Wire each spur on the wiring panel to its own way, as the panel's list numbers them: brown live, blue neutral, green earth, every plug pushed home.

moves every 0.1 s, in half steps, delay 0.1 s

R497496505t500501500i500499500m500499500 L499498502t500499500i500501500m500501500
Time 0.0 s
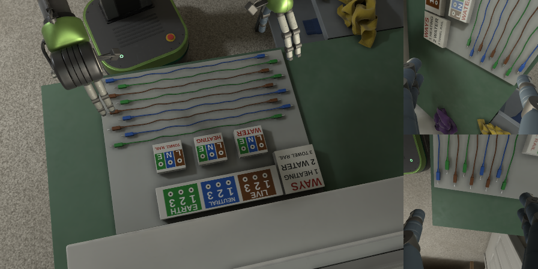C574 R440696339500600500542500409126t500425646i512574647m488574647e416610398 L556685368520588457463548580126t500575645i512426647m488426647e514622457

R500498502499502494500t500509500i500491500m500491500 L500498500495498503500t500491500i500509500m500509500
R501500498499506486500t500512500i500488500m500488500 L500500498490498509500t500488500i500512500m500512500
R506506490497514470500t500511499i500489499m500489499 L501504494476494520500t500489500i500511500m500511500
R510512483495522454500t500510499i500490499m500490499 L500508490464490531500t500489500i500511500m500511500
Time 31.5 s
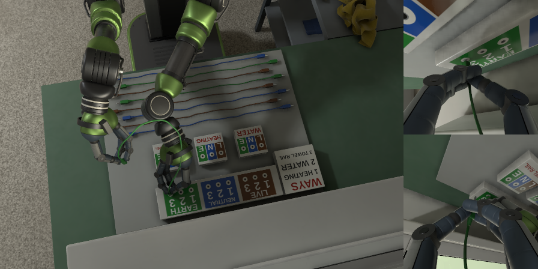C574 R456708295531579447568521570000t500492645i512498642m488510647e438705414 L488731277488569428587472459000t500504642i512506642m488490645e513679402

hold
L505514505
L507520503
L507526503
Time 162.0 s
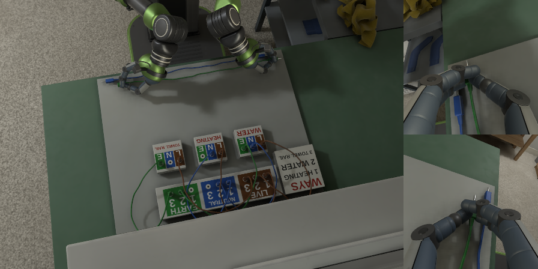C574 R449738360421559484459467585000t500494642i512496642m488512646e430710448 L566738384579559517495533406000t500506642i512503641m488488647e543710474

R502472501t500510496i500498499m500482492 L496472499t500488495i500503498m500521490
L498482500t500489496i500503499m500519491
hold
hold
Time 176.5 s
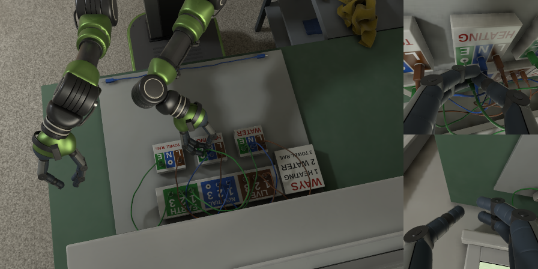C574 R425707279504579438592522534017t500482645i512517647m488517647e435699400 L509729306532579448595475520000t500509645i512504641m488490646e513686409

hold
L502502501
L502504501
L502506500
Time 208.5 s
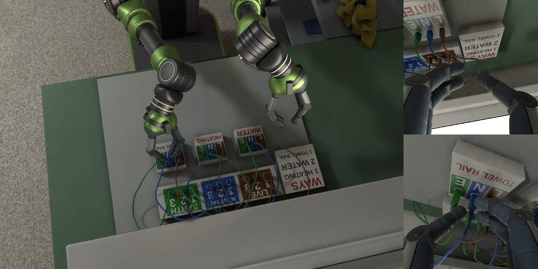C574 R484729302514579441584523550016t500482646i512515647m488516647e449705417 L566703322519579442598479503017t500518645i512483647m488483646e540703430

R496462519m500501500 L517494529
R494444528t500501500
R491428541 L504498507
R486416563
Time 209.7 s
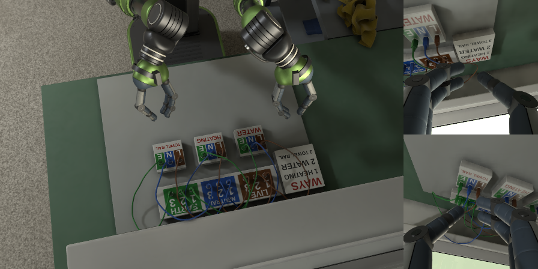C574 R480706325514579441584523550017t500482645i512516647m488517647e444708429 L568703326520579442598479504017t500518645i512483647m488483646e541704433

hold
R499498502
hold
hold
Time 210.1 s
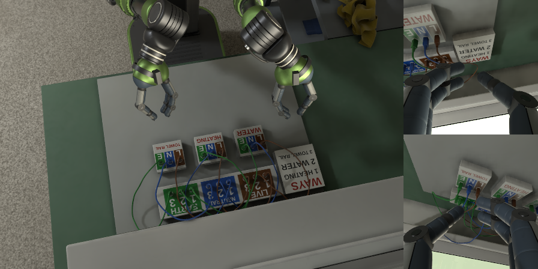C574 R480706325514579441584523550017t500482645i512516647m488517647e444708429 L568703326520579442598479504017t500518645i512483647m488483646e541704433

hold
hold
hold
hold
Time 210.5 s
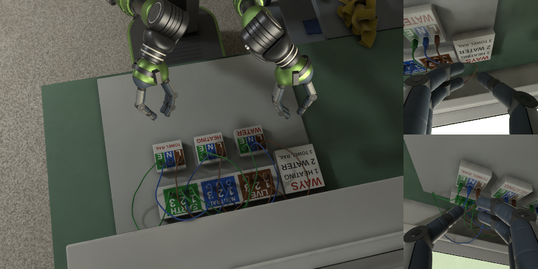C574 R480706325514579441584523550017t500482645i512516647m488517647e444708429 L568703326520579442598479504017t500518645i512483647m488483646e541704433

done
